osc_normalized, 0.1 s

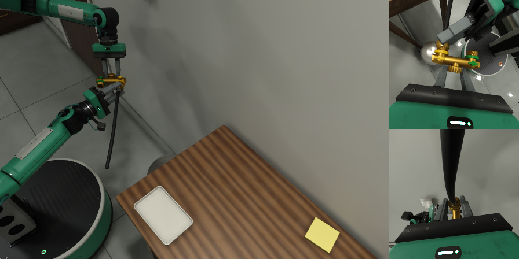R 474 -150 126, 99 9 7, 7 -4 -100, 30. L 491 -73 126, -28 -34 -90, -77 63 0, 33. Camera 183 -947 891, 39 48 -78, 77 -63 0

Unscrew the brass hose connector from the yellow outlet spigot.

[0.002, 0.003, 0.002, 0.000, 0.000, 0.000, 0.25, 0.000, 0.000, 0.000, 0.000, 0.000, 0.000, 0.68]
